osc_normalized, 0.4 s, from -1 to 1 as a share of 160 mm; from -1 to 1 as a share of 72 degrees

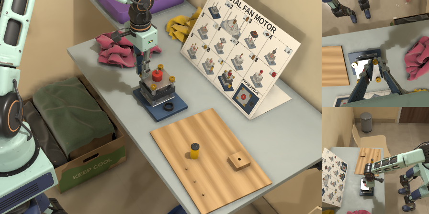R 536 147 120, 0 0 -100, -4 100 0, 18. Base. Camera -60 -761 1092, 41 55 -73, 80 -59 0

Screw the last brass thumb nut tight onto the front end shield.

[0.000, 0.000, 0.001, -0.003, 0.001, -0.002, 0.52, 0.000, 0.000, 0.000]
